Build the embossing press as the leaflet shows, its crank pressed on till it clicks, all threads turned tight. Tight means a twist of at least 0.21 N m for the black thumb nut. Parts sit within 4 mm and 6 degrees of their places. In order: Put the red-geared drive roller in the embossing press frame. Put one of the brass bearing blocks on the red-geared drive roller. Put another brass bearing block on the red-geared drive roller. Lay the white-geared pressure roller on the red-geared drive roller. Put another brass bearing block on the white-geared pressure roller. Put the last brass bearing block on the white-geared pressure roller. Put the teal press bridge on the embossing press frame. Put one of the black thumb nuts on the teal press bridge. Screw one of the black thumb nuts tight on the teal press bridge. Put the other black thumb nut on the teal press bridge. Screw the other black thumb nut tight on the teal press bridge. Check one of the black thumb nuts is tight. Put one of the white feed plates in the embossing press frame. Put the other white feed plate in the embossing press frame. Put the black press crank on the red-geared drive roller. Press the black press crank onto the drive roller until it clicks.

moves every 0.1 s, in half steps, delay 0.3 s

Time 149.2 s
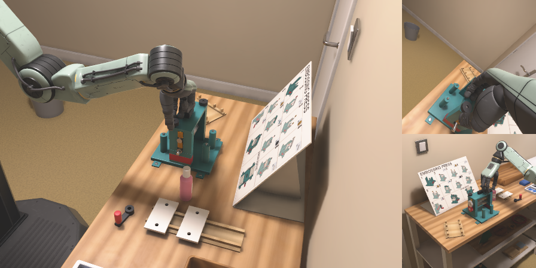C538 R489653462500600500524500597037t520530649i531584650m509588651r487549579e408622455

Rt500504500i500495500m499494500
Rt500499499i500495500m499494499
Ri500495500m499493499
Rt500498500i500495500m499494500
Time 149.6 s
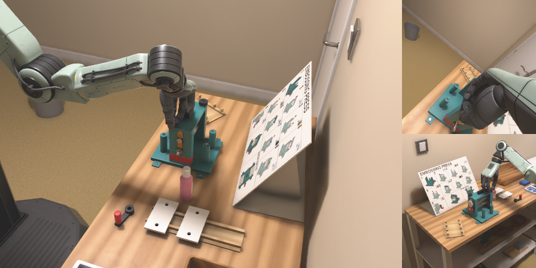C538 R489653462500600500524500597026t520534649i531578650m509582650r487549579e408621455

Rt500502500i500499500m500499500
Rt501517496i498493497m499494497r500500498
Rt503530490i497487495m499488494r500500496
Rt504536486i497483493m499484492
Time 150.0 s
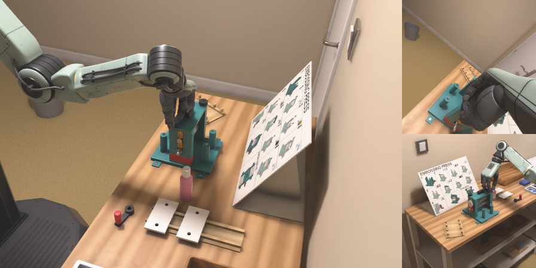C538 R489653462500600500524500597022t520533649i531573650m508575650r487549579e408621454

Rt504534486r500500497
R502500501500518500500t504534486i497481493m499484492r500500497
R502500501500538500500i497482493r500500497
R502500501498560499500r500500497
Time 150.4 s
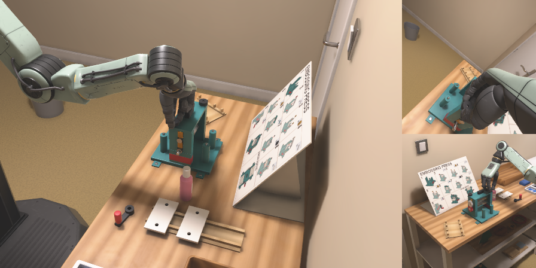C538 R489653461500600500525500597016t520538648i531573649m508574649r487549576e408622454

R504500502497576501500r500501497
R504500502500584500500
R503500499501586498500t503534486m500484493r500501497
R503500499498582499500
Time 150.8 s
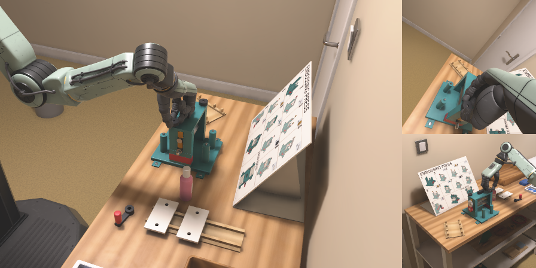C538 R489653461500600500556500583016t520538648i531572649m507573649r487549572e402626456

R503500499498578499500r499501498
R503500499498576499500
R503500499498576499500
R503500499498574499500
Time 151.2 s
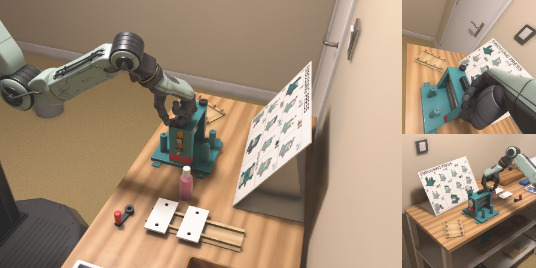C538 R489653461499600500594501534016t520538648i531572649m508573649r487550569e389634463

R503500499498572499500
R503500497498574499500
R502500496500576500500
R502500496500576500500
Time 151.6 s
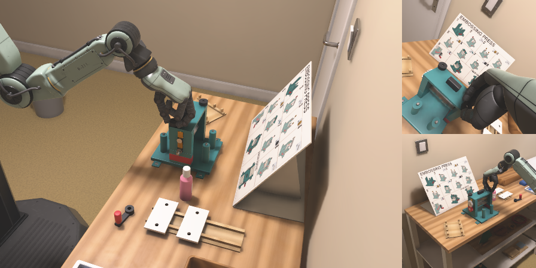C538 R489653461500600500598500478016t520538648i531572649m508573649r486551568e384637469

R502500496499578502500
R502500496499582502500
R502500496497574501500
R502500496497560501500
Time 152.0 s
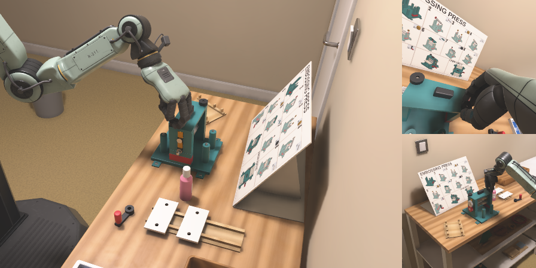C538 R489653461501600501570500428016t520537648i531572649m508573649r486551568e387636475

R500500496499538502500
hold
hold
Rt504532488i497485495m499486494r500501499
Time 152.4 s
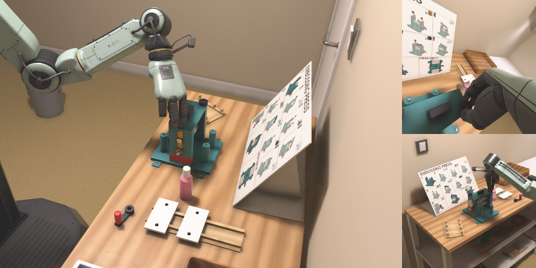C538 R489653461501600500526500403016t518537648i531572649m508573649r486551568e397630479

Rt502515496i499493498m499493498
Rt500499500i500500499m500499500r500499500
R499500497i500501500m500501500r500499501
hold
Rt500501499i500501500m500502499
Rt500500499i500502500m500502500
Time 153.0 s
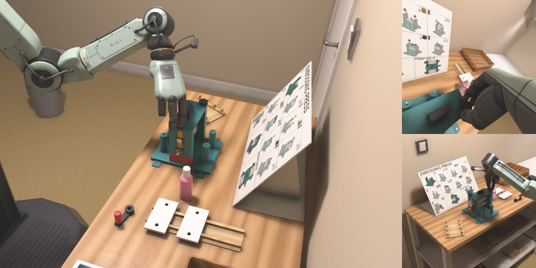C538 R489653461501600500523500403018t518535649i531572649m508573650r486551567e399629480

Rt500497500i500507500m500506500r500500502
Rt501493500i500512500m500509500r500498506
Rt501491500i499512500m500510500r501498508
Rt501494500i500507500r501498508
R500500500m500503501
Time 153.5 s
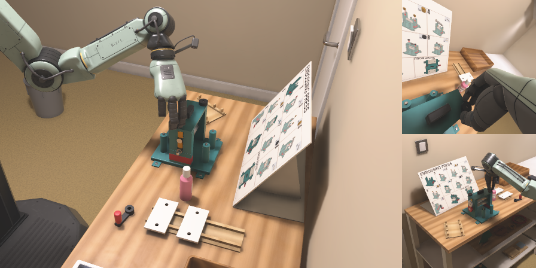C538 R489653461500600500523500403024t518533648i531575649m508577649r486551569e399629480

Rt500500501r500500503
hold
hold
Rt500501500
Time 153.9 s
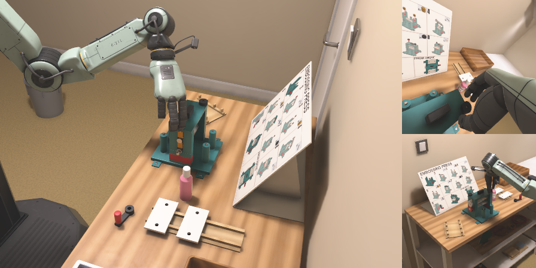C538 R489653461500600500523500403042t519525648i531586649m508587649r487548578e399629480

hold
Rt500501500m500499500
R500500500500486500500
R499502502500466500500t500501500i500499501
R499502502500444500500
R500500500500426500500
R498498499501420498500
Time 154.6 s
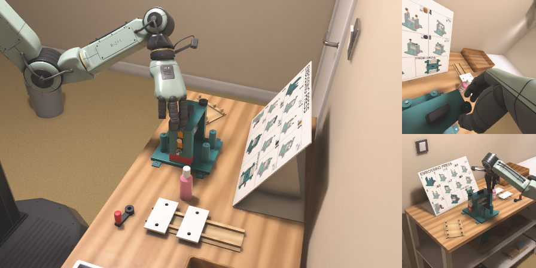C538 R489653461500600500528500404041t519526649i531586649m508586650r487548579e398630480

R498500499503420499500
R500500500500424500500
R503498499501426498500
R500500500503426499500
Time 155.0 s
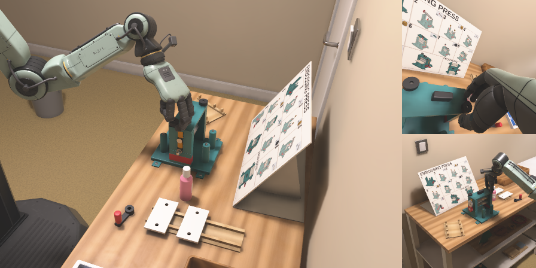C538 R489653461500600500571500430040t519526649i531586650m508586650r487548579e388635475

R500500500503426499500
R501500498501428498500
R501500498500426500500
R500500500502424501500
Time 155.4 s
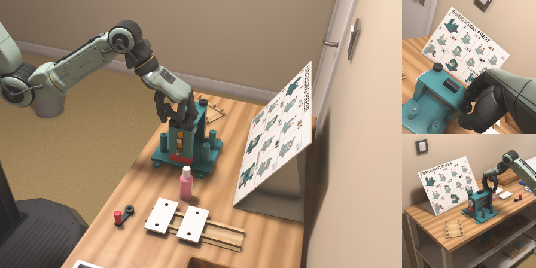C538 R489653462499600500598501480040t519526649i531585650m508586650r487548579e384637470

R500500500502420501500
R500500500502418501500
R499502502501416503500i500502500
R501502503501416503500i500503500
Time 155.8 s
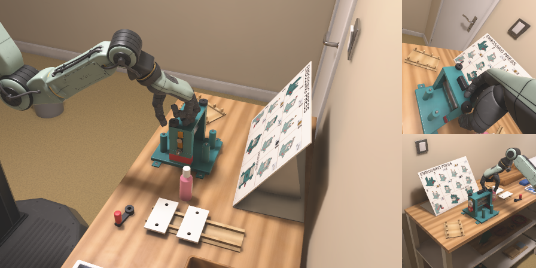C538 R489653461500600499593500536040t519526649i531585650m508586650r487548579e388635464

R500500504502426501500
R499502506499438502500m501508502
R499502508499460502500m501511502
R498504510m502513503
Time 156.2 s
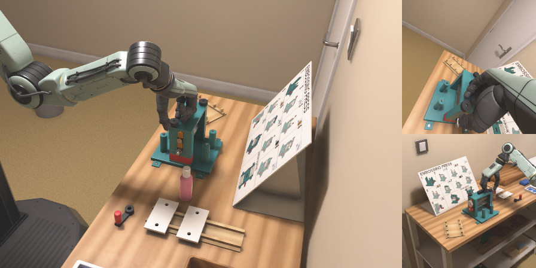C538 R489653461500600500554500584037t519526649i531585650m507579649r487548579e401627456

Rm502515503
Rm502517504
Rt500502500i500498500m501510503
Rt500506500i500495500m499496500
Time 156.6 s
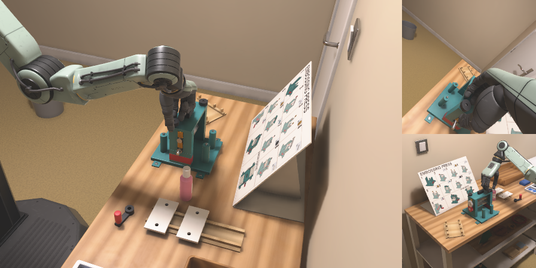C538 R489653460501600501526499596036t519526649i530586650m508577648r487548579e408622454

R503500499t500506500i500494500
Rt500506500i500494500m498492499
Rt500501500i500494500m499493499
R502500496t500499500i500494500m499493500
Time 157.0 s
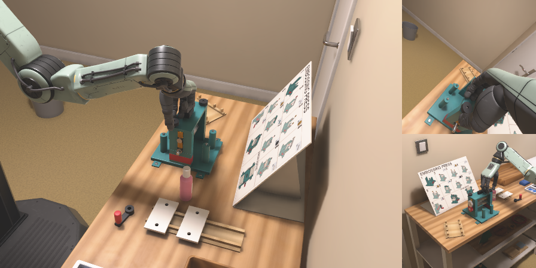C538 R489653462500600501526499597039t519529649i530584650m510589651r487548579e408622455

Ri500494500m499494500
R503500499i500494500m499493500
R503502497i500494500m499492499
Ri500494500m499492499
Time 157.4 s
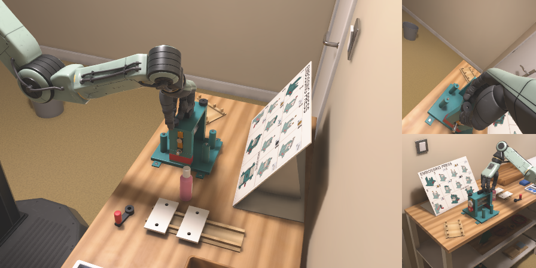C538 R489653462500600501525499597028t519532649i530576650m509582650r487548579e408622455

Ri500494500m500493499
R503500497t500504499i500497499m500498499
Rt502518495i498491496m499492496r500500498
Rt503531490i497485493m499487493r500500496
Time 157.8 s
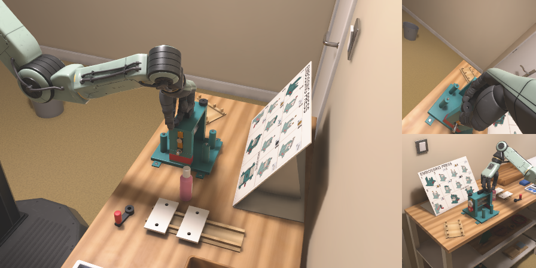C538 R489653462500600501525499597022t519531649i531570651m508574650r487548579e408622455

Rt504538485i496480491m498483491
R503500497499516502500t504536487r500500496
R503500497497538501500t504536486m499482492r500500497
R503500497498562499500m499483492r500500497
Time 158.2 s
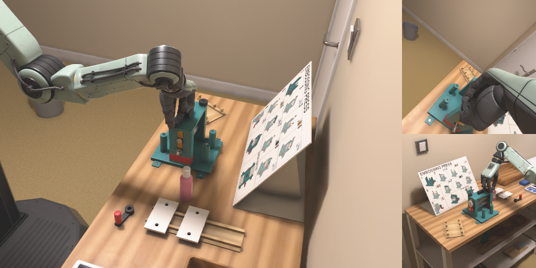C538 R489653462500600501525499597017t520534648i531569650m508572650r487549577e408622455

R506502496500580500500i496483493r500501497
R507502494499588502500
R506502496497590503500t512535486i496485494m497478489r500501497
R504500495497586501500
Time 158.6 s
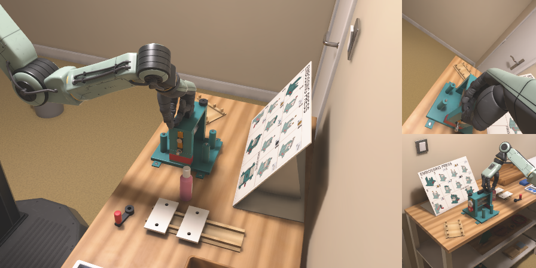C538 R488653462501600501548499588015t514535648i531565649m511573650r487549573e401626456

R504500495497582501500t513535486r500501497
R502500496497580501500t514532488i494486494m497480490
R502500496498578499500t515533488m496479490r500502499
R501500494498576499500t516535486i495485493m496478489
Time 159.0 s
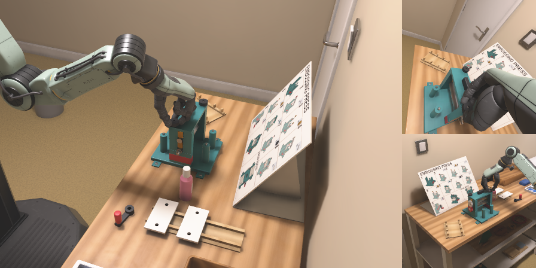C538 R489653462500600501591500542014t513536647i533565649m510574650r487550570e389634463

R501500494498576499500
R501500494497576501500t517535486i496484493m500479489
R501500494499576502500
R499500493499580502500
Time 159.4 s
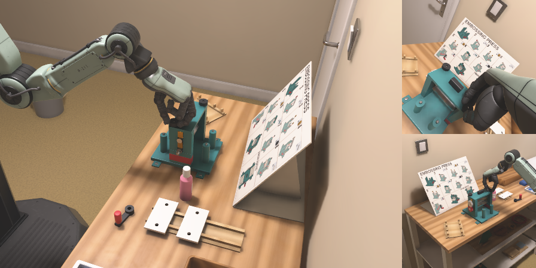C538 R489653462500600501599500485014t513536647i531565649m507573650r487552568e383637469

R498500495497584501500t521535486m498478489
R497500492499586502500i495487494m498476488
R491500490499578502500t510532487i497491496m498474487
R484500491500564504500t496527488i497488495m499477490
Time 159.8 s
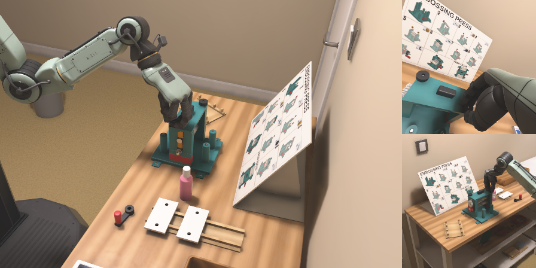C538 R490653462501600501576500434013t511537647i532562649m509575650r487552568e387635475

R483500499500540504500t493519492m499480491
Ri496483492m503485494
R488500508t491518492i496481492m500483493
R488502508m499482492
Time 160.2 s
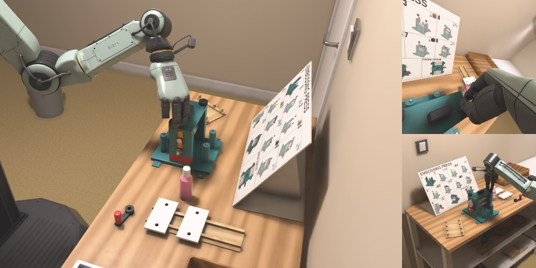C538 R491653460502600500529500404000t534556642i530563649m504567647r487552568e398630479

Rt492518492i496479491
Rt491512495i495484493m500487493r500499501
Rt488493502i498501498m499502498r500498505
Rt488475505i499516499m500516500r500497509
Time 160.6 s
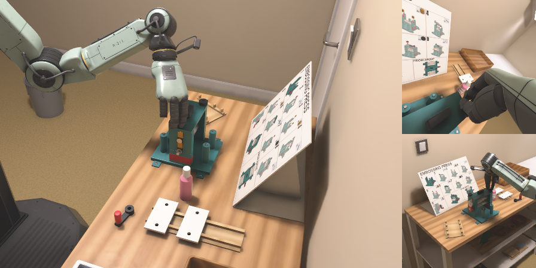C538 R491653460501600499522499403000t534555643i532565651m507568649r487552568e400629480

R490502509t488470506i502519500m501518501r500500508
R489502506501500503500t485465507i501517500m501517501r500499507
Rt484471503i499509500m500507500
Rt492490501m500501500
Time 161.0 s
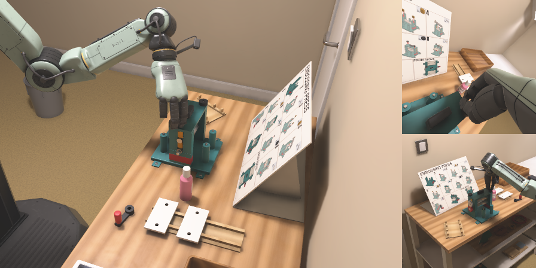C538 R490653461501600499522499403000t534555642i531570650m507573649r487550573e400629480

Rt499502500
Rt503507500
R500500500
hold
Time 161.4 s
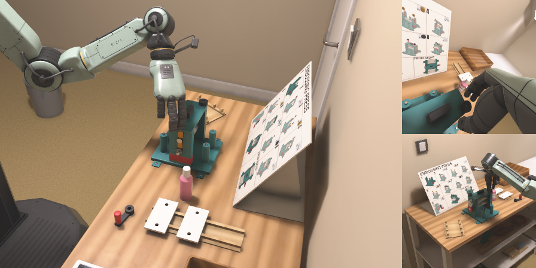C538 R489653461500600500522500403050t517518649i531587650m508588650r487549579e399629480

hold
R500500500500478500500t500502500i500499500m500499500
R500500500502454501500t500506499i500497499m500497499r500500499
R498500499502436501500t500501500i500499500m500499500r500500501
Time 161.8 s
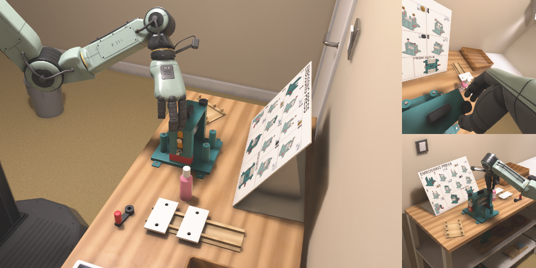C538 R489653461500600500522500403043t519525649i531587650m508587650r487549580e399629480

R499500497501422498500r500500501
R499500497501420498500r500500501
R498500499501422498500
R500500500501424498500
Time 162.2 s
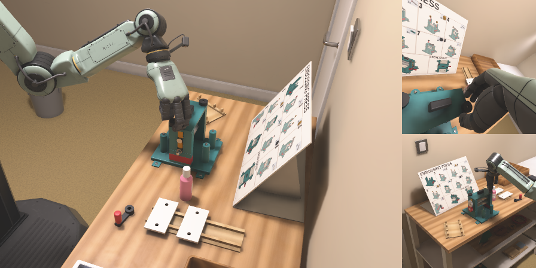C538 R489653461499600500551501414037t519528648i531585649m508585649r487549579e393633478

R500500500501426498500
R500500500500426500500
R500500500500426500500
R501500498503426499500
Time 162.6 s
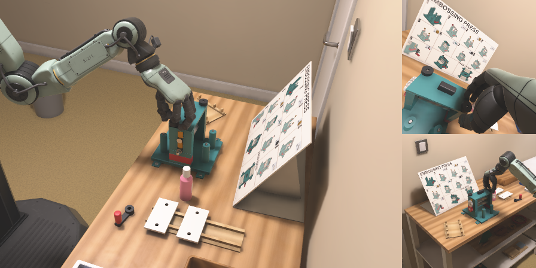C538 R489653461500600500591500458040t519527649i531586650m508585650r487549580e384637472

R501500498503426499500
R500500500502424501500
R500500500502420501500
R500500500502416501500
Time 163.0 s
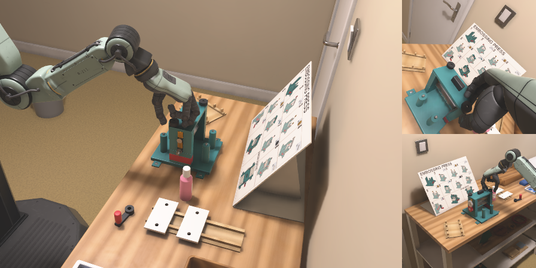C538 R489653461500600499599500513040t519527649i531586650m508585650r487549580e385636466

R499502502501416503500
R501502503499418502500
R500502504500430500500m501505501
R499502506501446503500m501508502
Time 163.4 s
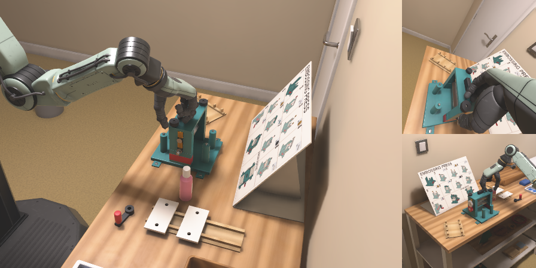C538 R489653461501600500574500568039t519526649i530584650m508585650r487549580e395631459

R499502508501468503500m501511503
R498504510499488502500m501513503
R499506508m501514503
Rm501515503
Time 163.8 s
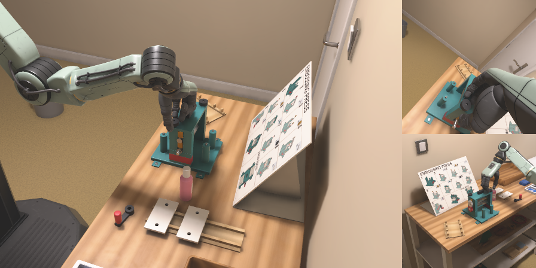C538 R489653460501600501531499595036t519526649i531586650m507577648r487549580e407622454

Rt500503500i500499500m500503502
Rt500506500i500495500m499495500
hold
Rt500505500i500495500m499492499
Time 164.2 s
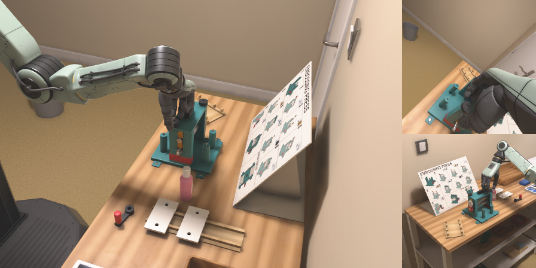C538 R489653461501600501525498597042t519526649i531586650m509589650r487549580e408622454

Rt500504500i500495500m499493499
Rt500499500i500495500m500493499
Ri500495500m500494499
Ri500495500m499494500
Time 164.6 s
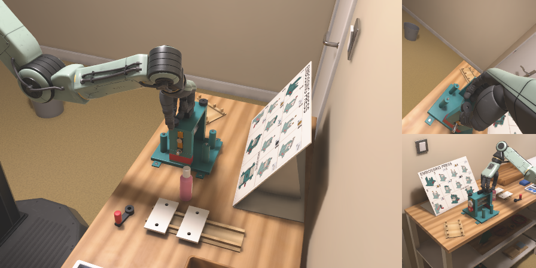C538 R489653462500600501524499597032t519532649i531581650m509585651r487549580e408622455

Ri500495500m499494500
Ri500495500m499494500
Ri500495500m499494499
Ri500500499m500494500
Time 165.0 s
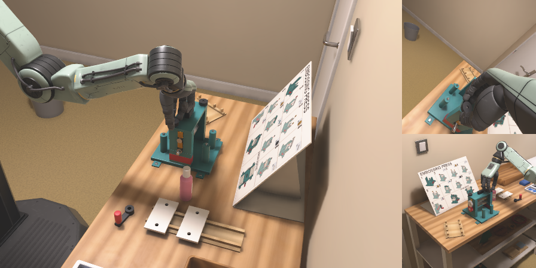C538 R489653462500600501524499597027t519531649i531574650m509579650r487549580e408622455

Rt501506499i499497499m500498499r500500499
Rt502517496i498492497m499494497r500500497
Rt503530491i497485495m499488494r500500496
Rt504536486i497481492m498483491
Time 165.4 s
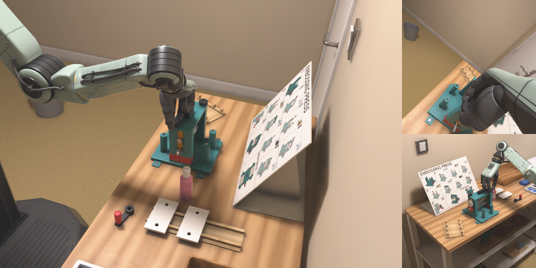C538 R489653462500600501524499597022t519531649i531571650m508573650r487549580e408622455

R503500499497506501500r500500496
R503500499497524501500t505535486i496480492m499482491
R504500500500544500500r500500497
R505500498500566500500m499483492r500501497
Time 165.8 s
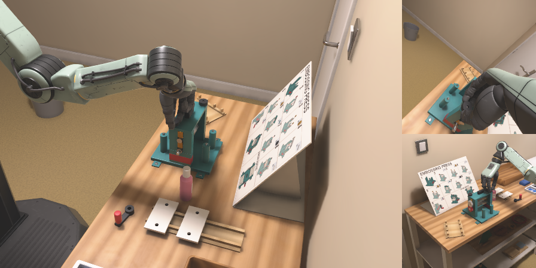C538 R489653462500600501525499597016t519536648i531571650m508572649r487549577e408622454

R505502498497582501500
R508500497497590501500t513535486i496484493m499480490r500501497
R509500495497590501500
R508500491498586499500t515535486i497487494m499477489r500501497
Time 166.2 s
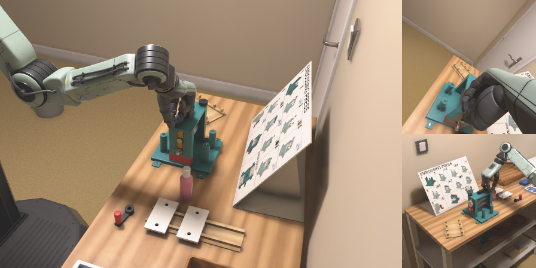C538 R488653462500600501551499586015t513536648i531568649m508573650r487549573e401627456

R507500490498584499500i497489496
R506498492498582499500
R506498492498580499500t518534486i497489495r499501499
R505498489498578499500
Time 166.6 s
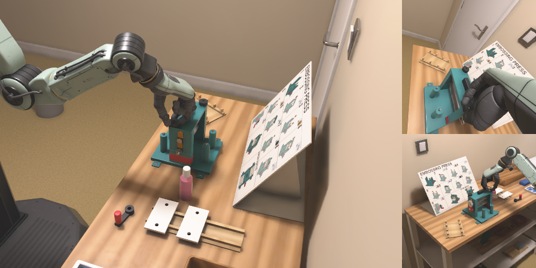C538 R488654463499600501592500539014t512536647i531564648m508575650r487550569e388634463

R503498484498578499500t513533487i498493497m501475488
R500500480497580501500t504530488m501472486
R495500481497582501500t500526490i498492497m501473487
R494500482497584501500t499529488m503476490
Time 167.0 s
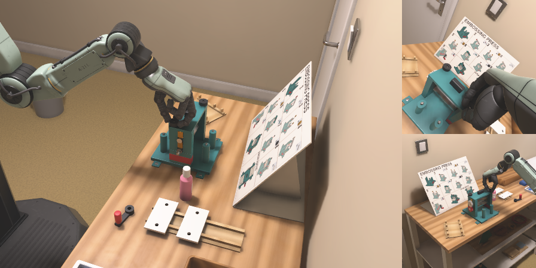C538 R489653464500600501599501484006t523541647i529558646m505576651r486551568e384637470

R493502482497586501500
R488502486497584503500t496526488i498492497m494475489
R488502488498574504500t496528488
R485504489498558504500i498489495m496474488
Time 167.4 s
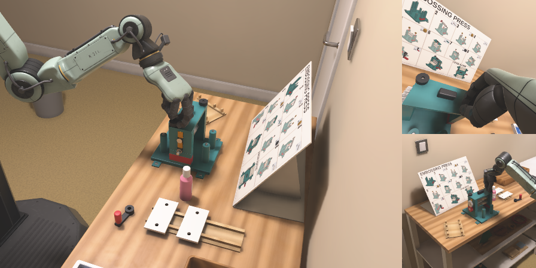C538 R491653463501600501573500432000t528548646i529556646m512575651r486552568e388635475

R483506495498534504500i497487494
R484506497499514502500i496485494m501476489
R487508501t493523489
Ri497481492
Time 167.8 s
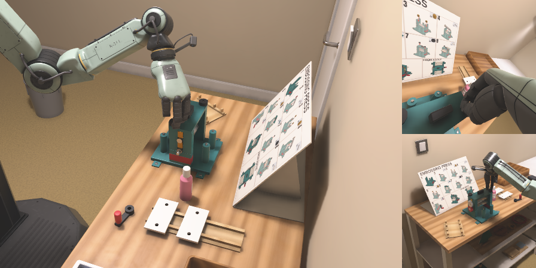C538 R491653461501600501529501404000t530553644i530560648m506572651r486551568e399629479

R486508503498502504500t496523489
Rt494512495i499491495m494483491r501499502
Rt490491502i497508499m495502496r501499506
Rt488475504i498519500m497514498r501497511
